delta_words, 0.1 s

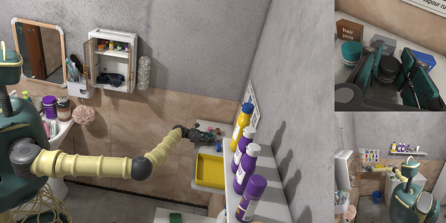R 402 1073 1342, 96 26 12, 12 0 -99, 31. Base. Camera 2110, 6 55 83, 99 -11 0

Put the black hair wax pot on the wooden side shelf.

R left 1 down 5 away 1 tipaway 0 close 5 B500500500
